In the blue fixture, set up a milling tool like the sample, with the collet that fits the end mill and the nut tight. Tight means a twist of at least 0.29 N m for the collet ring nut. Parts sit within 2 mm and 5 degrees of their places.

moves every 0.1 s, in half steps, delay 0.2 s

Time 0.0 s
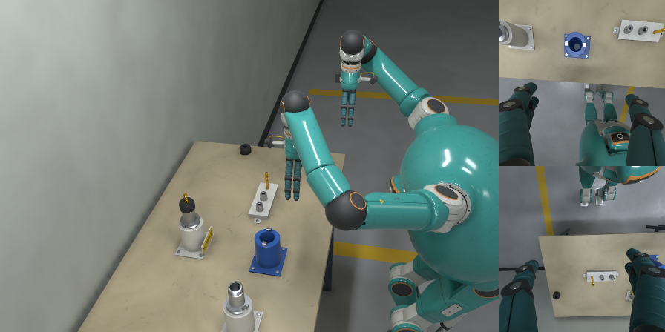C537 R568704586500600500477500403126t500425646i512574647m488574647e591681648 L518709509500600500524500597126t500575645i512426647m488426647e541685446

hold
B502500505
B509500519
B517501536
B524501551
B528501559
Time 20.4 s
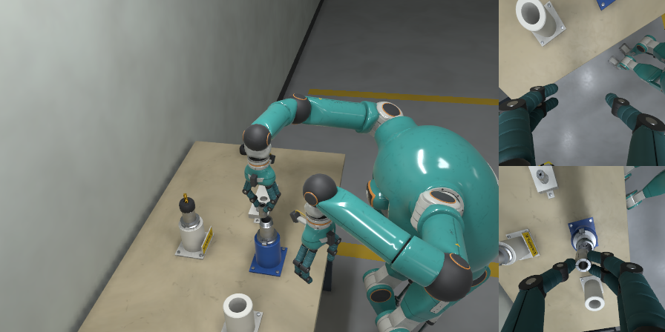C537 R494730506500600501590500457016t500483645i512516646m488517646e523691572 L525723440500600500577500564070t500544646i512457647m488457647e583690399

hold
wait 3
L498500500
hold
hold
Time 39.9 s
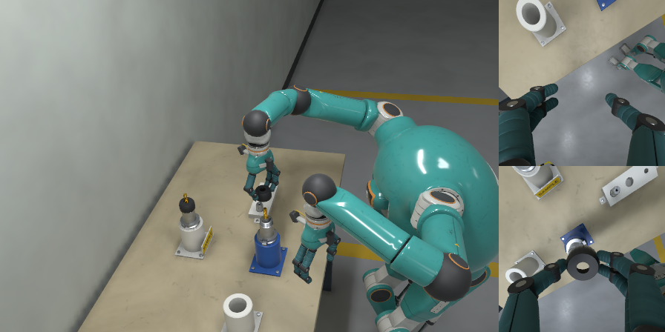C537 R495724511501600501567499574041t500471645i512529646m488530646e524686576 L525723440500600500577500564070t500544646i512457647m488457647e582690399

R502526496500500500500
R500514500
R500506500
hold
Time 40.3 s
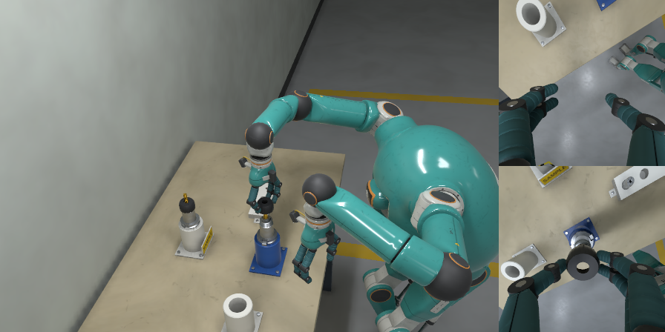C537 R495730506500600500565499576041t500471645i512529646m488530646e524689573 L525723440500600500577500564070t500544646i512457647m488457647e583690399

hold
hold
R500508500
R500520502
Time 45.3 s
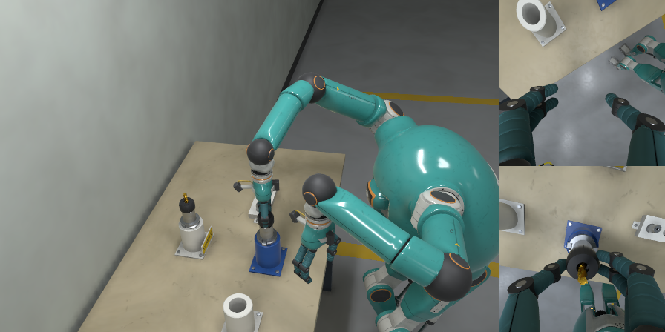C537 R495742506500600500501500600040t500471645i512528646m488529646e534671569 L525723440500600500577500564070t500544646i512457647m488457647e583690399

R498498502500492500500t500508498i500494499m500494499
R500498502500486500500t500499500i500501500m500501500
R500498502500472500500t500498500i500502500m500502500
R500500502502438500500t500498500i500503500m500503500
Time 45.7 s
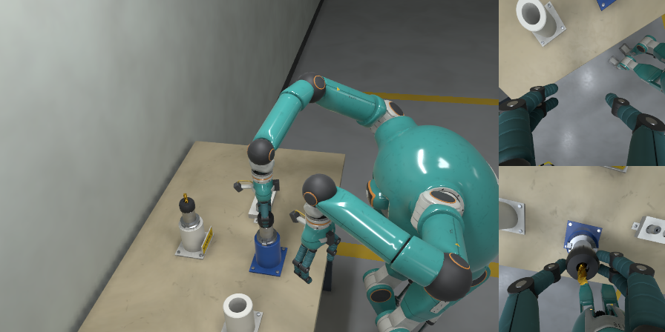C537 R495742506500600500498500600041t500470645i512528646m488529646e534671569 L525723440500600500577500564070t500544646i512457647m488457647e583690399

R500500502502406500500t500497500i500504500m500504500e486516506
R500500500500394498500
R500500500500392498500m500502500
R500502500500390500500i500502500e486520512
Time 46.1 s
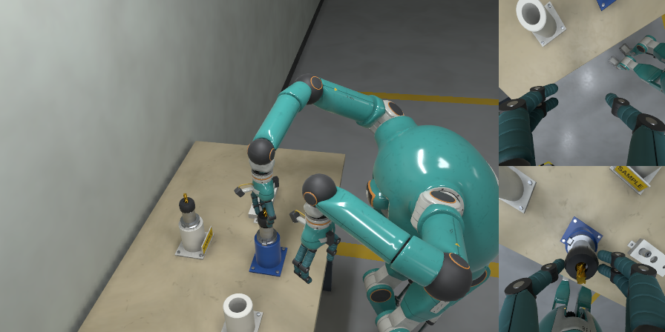C537 R495742506500600501455499589048t500466645i512531646m488532646e532674570 L525723440500600500577500564070t500544646i512457647m488457647e583690399

R500500500500390500500t500499500
R500500500500390500500m500501500e490514506
R498500500500392500500
R500500500500392500500
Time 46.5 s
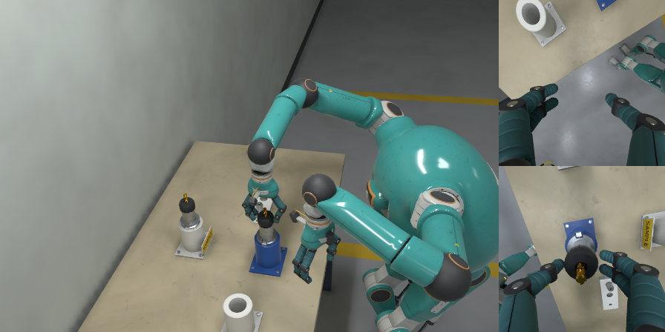C537 R495742506500600500404500527052t500465645i512534646m488534646e529678573 L525723440500600500577500564070t500544646i512457647m488457647e582690399

R500502500502390498500e490522506
R500500500502390500500
R502500500500392500500e492512500
R500500500500390498500
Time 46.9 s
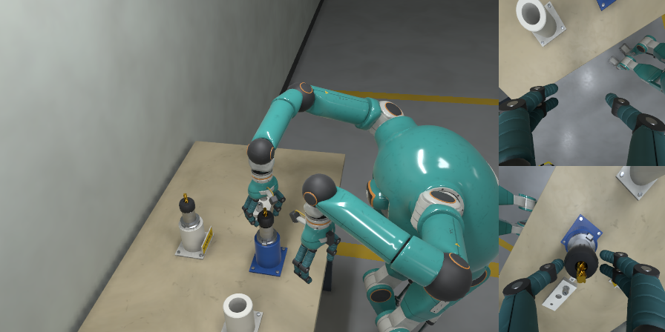C537 R495742506500600500415500447053t500464645i512534646m488534646e526682574 L525723440500600500577500564070t500544646i512457647m488457647e583690399

R500500500500390498500
R500502500500390500500e492516502
R500502500502390500500
R500500500500390500500
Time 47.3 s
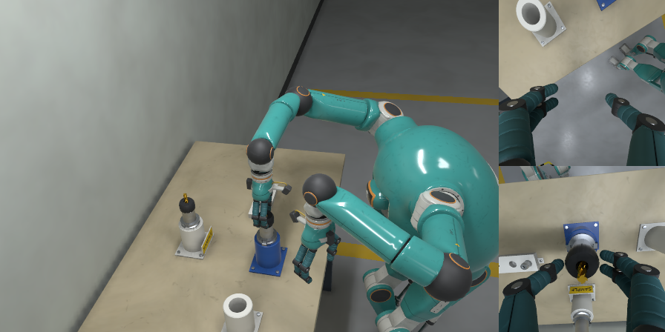C537 R495742506500600500482500402053t500464645i512534646m488534646e524686575 L525723440500600500577500564070t500544646i512457647m488457647e583690399

R502500500500390500500e494512502
R500500500500392500500
R500500498500392500500e496510496
R500502500502390498500
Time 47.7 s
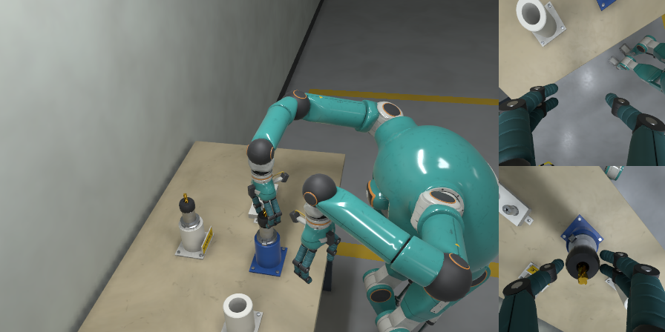C537 R495742506500600500561500421053t500464645i512534646m488534646e523690576 L525723440500600500577500564070t500544646i512457647m488457647e583690399

R500498500502390500500
R500498500500390500500e498506500
R500502500500390500500
R500500500500390500500
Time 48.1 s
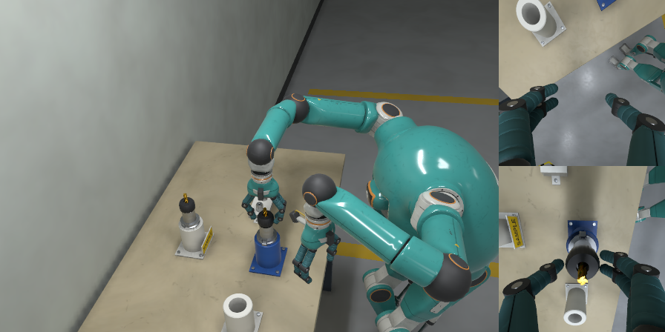C537 R495742506500600501600500492053t500464645i512534646m488534646e522693575 L525723440500600500577500564070t500544646i512457647m488457647e582691399

R500502500500398498500
R500500500500438500500e498502498
R500500500500478500500
hold
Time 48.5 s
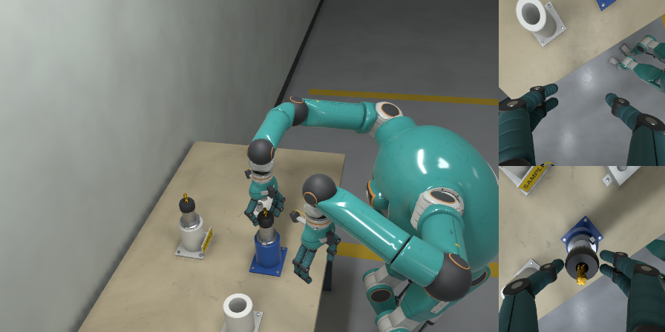C537 R495742506500600500574500567053t500464645i512534646m488534646e521695575 L525723440500600500577500564070t500544646i512457647m488457647e583690399

hold
R500502500500502500500t500504500i500496500m500496500
R500502498500504500500t500505500i500495500
R500502498500504500500t500505500m500496500
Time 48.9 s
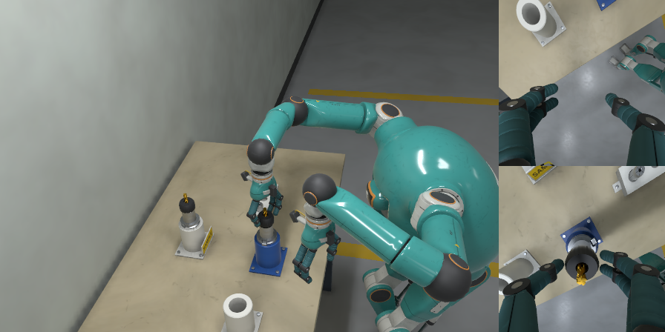C537 R495742506500600500567500574053t500464645i512534646m488534646e521695575 L525723440500600500577500564070t500544646i512457647m488457647e582691399

R500500498500508500500t500505500i500495500m500496500
R500500500500520500500t500499500i500500501m500496500
R500500500500536500500t500505499i500496500
R500500500500568500500t500517496i500487497m500489498
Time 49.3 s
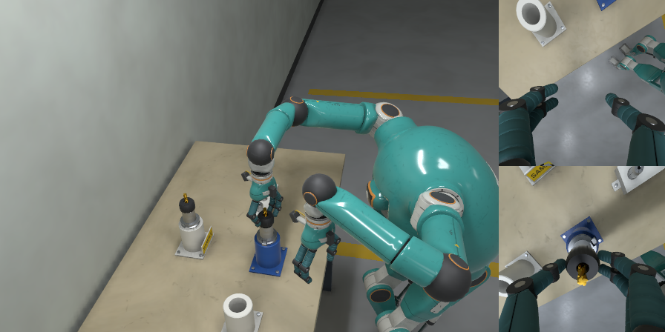C537 R495742506500600500570500571045t500469645i512530647m488531646e521695575 L525723440500600500577500564070t500544646i512457647m488457647e582691399

R500500500500596502500t500528491i500479494m500481495e502486500
R500500500500606502500t500529489i500478493m500478494
R500500498500608500500t500530488i500476492m500476493e504488500
R500498498498608500500
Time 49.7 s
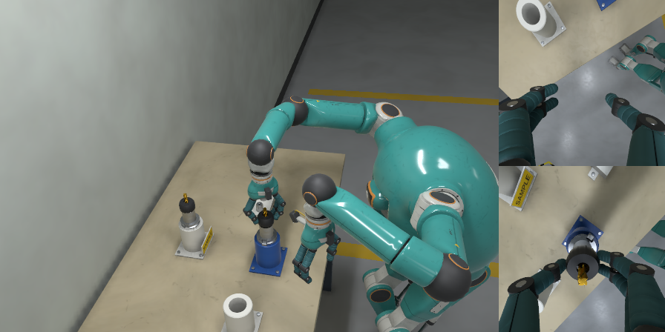C537 R495742506500600500595500530042t500471645i512529647m488530646e522694575 L525723440500600500577500564070t500544646i512457647m488457647e582690399

R502498498500608502500e506484500 Le500498502
R500498498500608500500
R500498496500610500500e508484500
R500498496500610502500 Le500504498
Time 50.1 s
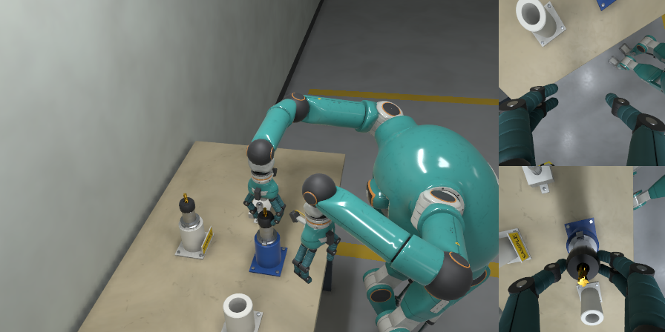C537 R495742506500600501587500451041t500471645i512529646m488530646e522691575 L525723440500600500577500564070t500544646i512457647m488457647e583690400

R498498498500608502500
R498498498498608502500e506484500
R498498498500610502500
R498498498500608502500e508482494
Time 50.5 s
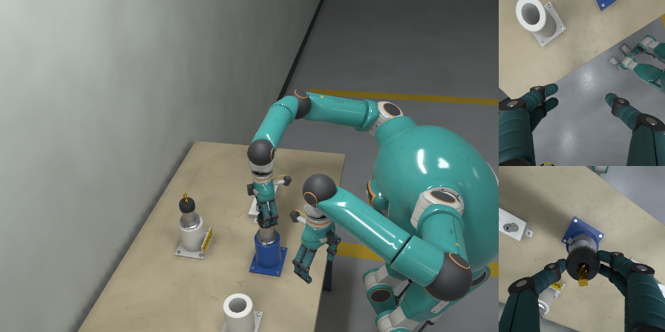C537 R496742506500600501523501403041t500471645i512529646m488530646e524688575 L525723440500600500577500564070t500544646i512457647m488457647e583690399

R496498498498608502500
R496498498498610502500e510478494
R496498498500610500500
R496496498500608500500
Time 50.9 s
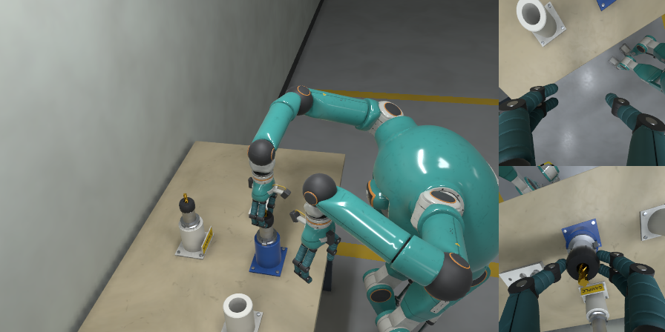C537 R496742506500600500444500417041t500471645i512529646m488529646e525685575 L525723440500600500577500564070t500544646i512457647m488457647e583690399

R496496500500608502500e510482494
R496496500500610502500
R496496500498610502500e512478494
R496496502498610502500
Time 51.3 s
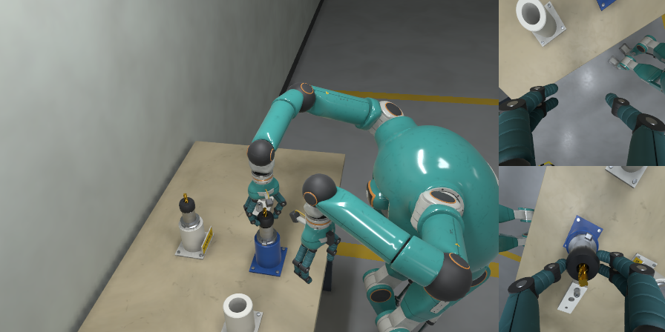C537 R496743506501600501401501485041t500471645i512529646m488529646e527681573 L525723440500600500577500564070t500544646i512457647m488457647e583690399

R496496502500610502500e516476492
R496496502500608502500
R496496502500608502500
R498496502500610500500e518478488
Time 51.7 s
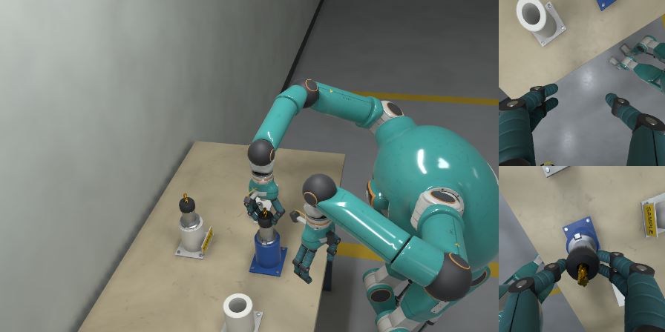C537 R496743506500600500422500563041t500471645i512529646m488529646e530677572 L525723440500600500577500564070t500544646i512457647m488457647e583690399

R498494502500602500500
R498494502500562502500
R500494502500522502500
hold
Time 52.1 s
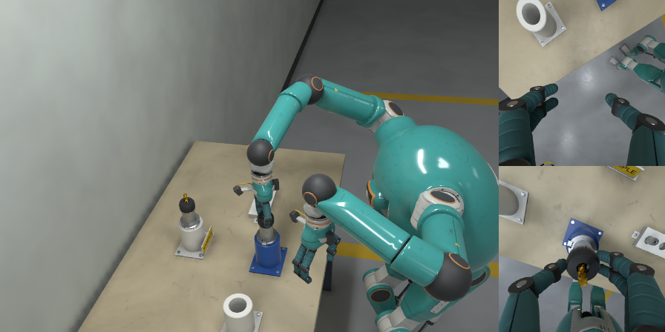C537 R495743506501600500492500600041t500471645i512529646m488530646e533673569 L525723440500600500577500564070t500544646i512457647m488457647e583690399

hold
R500494502500496500500t500523492i500482495m500482495
R500494502500494500500t500508498i500494499m500494499
R500496502500486500500t500499500i500501500m500501500
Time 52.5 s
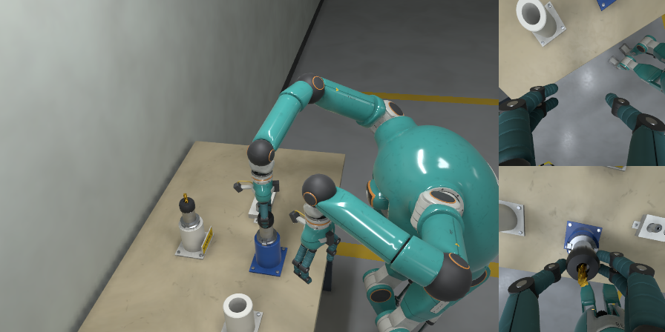C537 R495743506500600500502500600041t500471645i512529646m488529646e533672569 L525723440500600500577500564070t500544646i512457647m488457647e583690399

R500496500500472500500t500498500i500502500m500502500
R500498500500442500500t500498500i500503500m500503500
R500502500502414500500t500497500i500504500m500504500e490514506
R500502500502400500500t500496500i500504500m500504500
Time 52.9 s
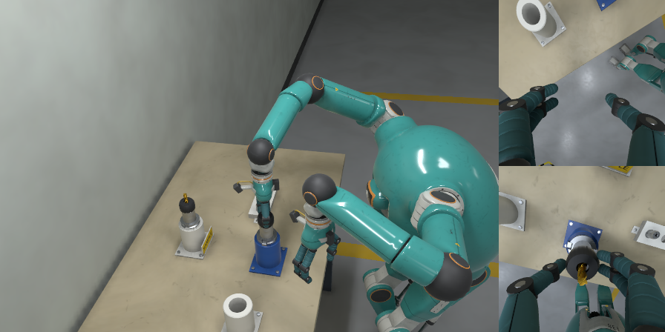C537 R495742506500600500489500599045t500468646i512530647m488531647e533673570 L525723440500600500577500564070t500544646i512457647m488457647e583690399

R502502500500398498500t500496500m500502500e486518508
R500502500500398498500t500498500
R500500500500398500500
R500500500500398500500e490514504
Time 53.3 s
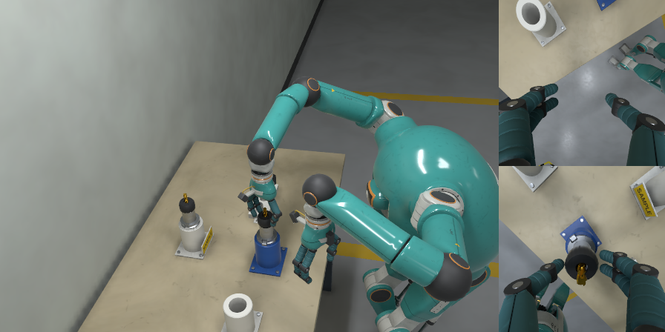C537 R495742506500600500427500569053t500464646i512534647m488535647e530676572 L525723440500600500577500564070t500544646i512457647m488457647e583690399

R500500502502398500500
R500500500500398500500
R500502500500398498500e490518506
R500500500500398498500
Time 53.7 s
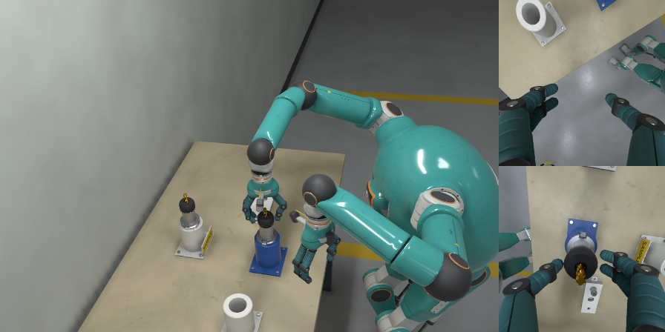C537 R495742506500600501400500498054t500464646i512535647m488535647e528680573 L525723440500600500577500564070t500544646i512457647m488457647e583690399

R502500500500398500500
R500500500500398500500e494512504
R500500500502398500500
R500500498502398500500
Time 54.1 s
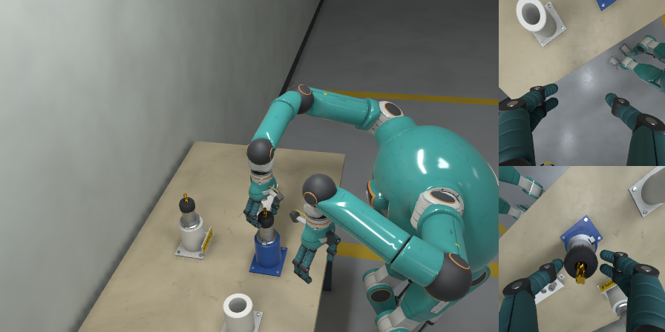C537 R495742506500600500431500428054t500464646i512535647m488535647e525684575 L525723440500600500577500564070t500544646i512457647m488457647e583690399

R500502500500398500500e494512504
R500502500500400498500
R500500500500398500500
R500502500500398500500
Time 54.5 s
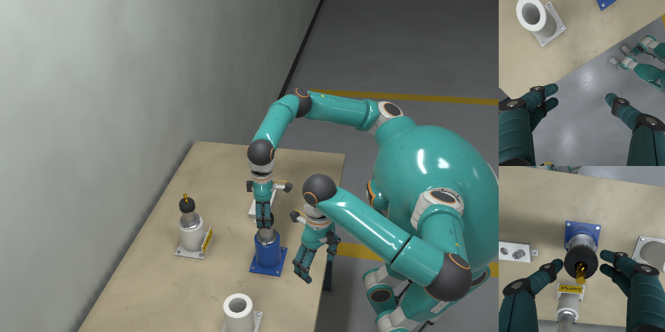C537 R495742506500600500501500400054t500464646i512535647m488535647e524687575 L525723440500600500577500564070t500544646i512457647m488457647e583690399

R500498500500398500500e496508498
R500500500502398500500
R500500500502398500500
R500500500500398498500e496512500
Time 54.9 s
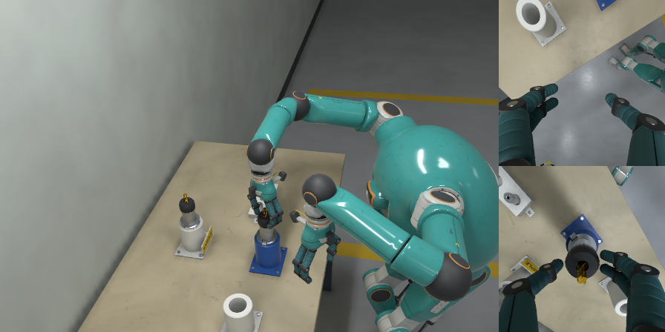C537 R495742506500600500571500429054t500464646i512535647m488535647e523690575 L525723440500600500577500564070t500544646i512457647m488457647e583690399

R500500500500398498500
R500500500500398500500
R500502500500398500500e498506502
R502500500500398500500
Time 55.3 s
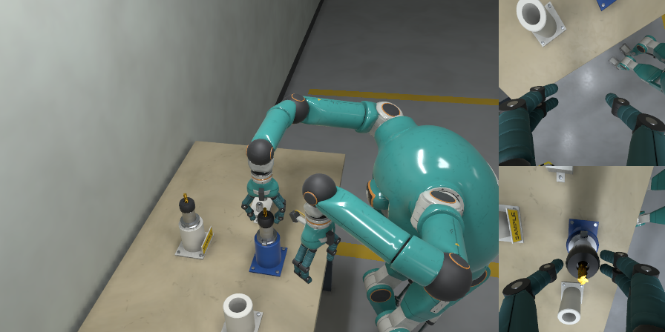C537 R495742506500600500600500499054t500464646i512535647m488535647e522693575 L525723440500600500577500564070t500544646i512457647m488457647e583690399

R500500500500406500500
R500500500500442500500
R500500500500480500500
hold
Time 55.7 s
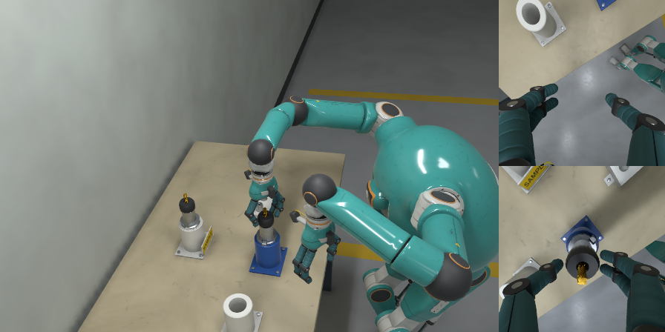C537 R495742506500600500573500568054t500464646i512535647m488535647e521695575 L525723440500600500577500564070t500544646i512457647m488457647e583690399

R500500500500500500500
hold
Rt500504500i500496500m500496500
R500502500t500505500i500495500m500495500
R500502498500502500500t500505500i500495500m500495500
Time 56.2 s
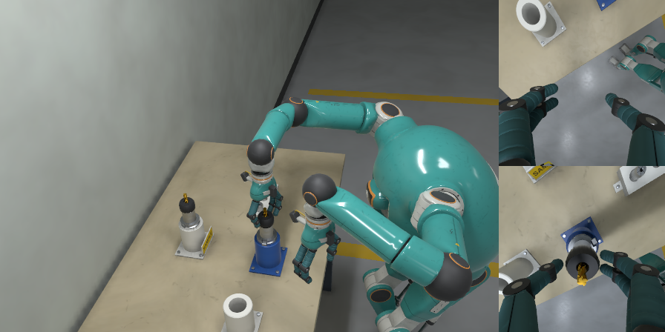C537 R495742506500600500567500574054t500464646i512535647m488535647e521696575 L525723440500600500577500564070t500544646i512457647m488457647e583690399

R500502500500504500500t500505500i500495500m500495500
R500500500500508500500t500505500i500499500m500499500
R500500500500520500500t500506499i500496499m500496499
R500500498500538500500t500517495i500487497m500487497
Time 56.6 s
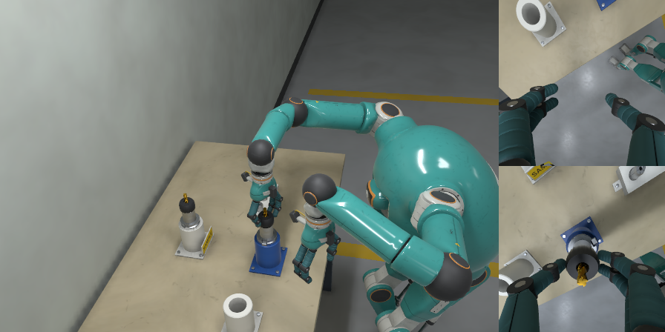C537 R495742506500600500568500573045t500468646i512530647m488531647e521696575 L525723440500600500577500564070t500544646i512457647m488457647e583690399

R500500500500568500500t500527490i500479494m500479494e502488496
R500500500500594500500t500529489i500477493m500477493
R500500500500606502500t500529489i500476493m500476493
R500498498500608502500e504486500
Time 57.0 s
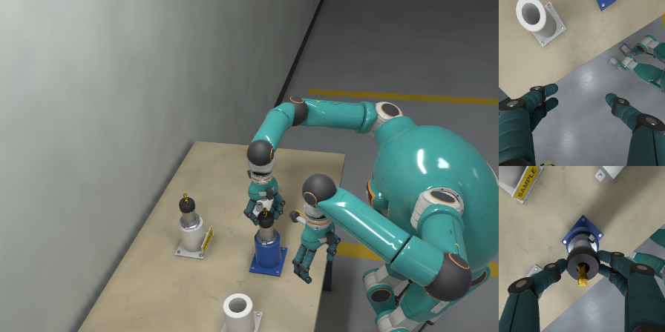C537 R495743506500600500591500541041t500471645i512529646m488530646e521695575 L525723440500600500577500564070t500544646i512457647m488457647e583690399

R500498498500608500500
R500498498498608500500e506484500 Le500500500
R500498498500610502500
R500498498500610502500
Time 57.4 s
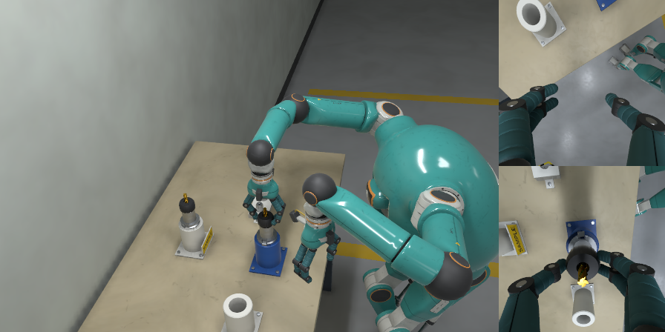C537 R495743506501600501592500461041t500471645i512529646m488529646e522693575 L525723440500600500577500564070t500544646i512457647m488457647e583690399

R498498498500610502500e508482500
R498498498500608502500
R498498498500608502500
R498498498498610502500e506482496
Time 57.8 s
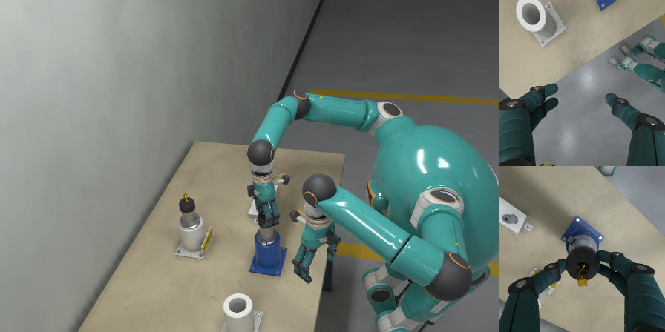C537 R495743506500600501534501406041t500471645i512529646m488529646e523689575 L525723440500600500577500564070t500544646i512457647m488457647e583690399

R498498498498610502500
R498498498500608500500e508484494
R496498498500608500500
R496498498500610502500e512478494
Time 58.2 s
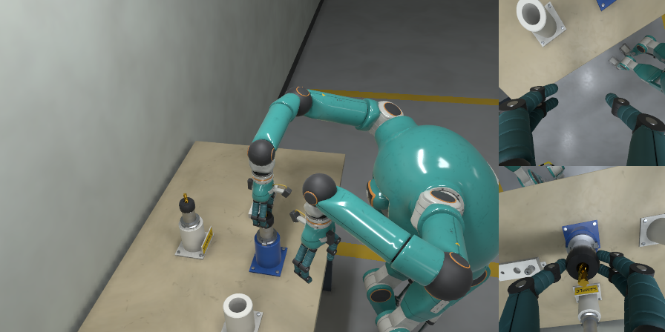C537 R496743506500600500454500411041t500471645i512529646m488529646e524686575 L525723440500600500577500564070t500544646i512457647m488457647e583690399

R496498498500610502500
R496498498498610502500
R496496498498608502500e512478494
R496496500500608502500
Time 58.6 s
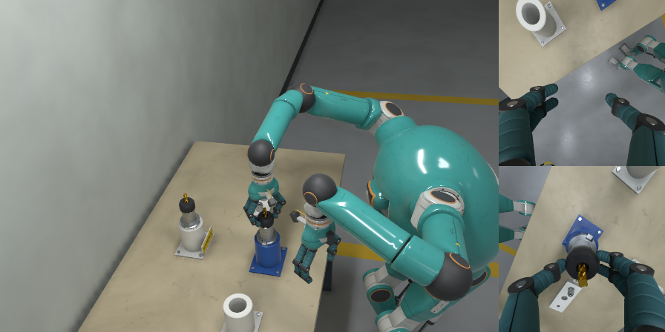C537 R496743506500600501403501474041t500470645i512528646m488529646e526682573 L525723440500600500577500564070t500544646i512457647m488457647e583690399

R496496500500610502500
R496496500498610502500e512480494
R496496500498608502500
R496496500500608502500e516478488
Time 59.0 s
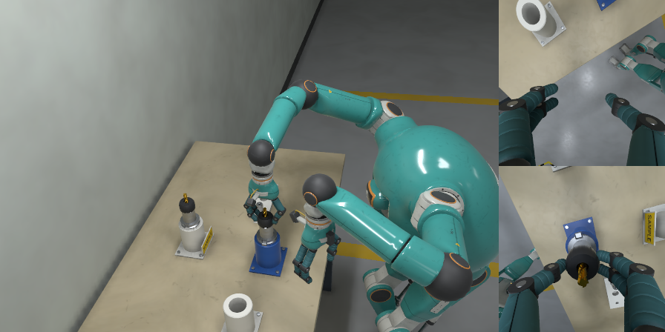C537 R496743506500600500416500554041t500470645i512528646m488529646e529679572 L525723440500600500577500564070t500544646i512457647m488457647e583690399

R496496500500608500500
R496496500500602500500e518480486
R496494500500564502500
R498494500500522502500
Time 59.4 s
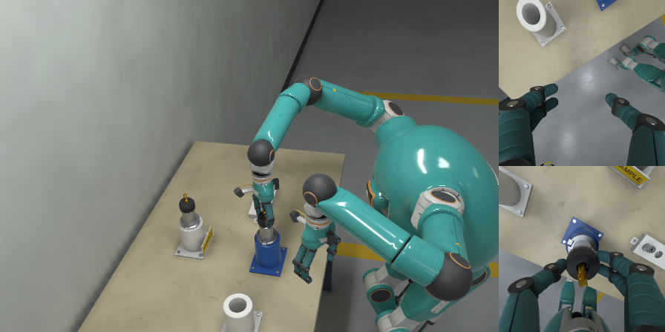C537 R496743506501600500481500598041t500471645i512529646m488529646e532674570 L525723440500600500577500564070t500544646i512457647m488457647e583690399

hold
hold
R498496500500498500500t500515496i500488497m500488497
R498496500500494500500t500501500i500499500m500499500
R498496500500486500500t500499500i500501500m500501500
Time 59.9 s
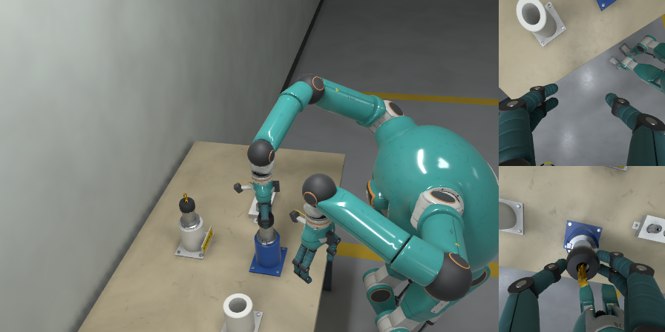C537 R495743506500600501500499600041t500471645i512529647m488529647e533672569 L525723440500600500577500564070t500544646i512457647m488457647e583690399

R498496500500472500500t500498500i500502500m500502500
R498498500500438500500t500497500i500504500m500503500
R500502502500406500500t500496500i500505500m500504500
R500502502500392500500m500504500e486516512
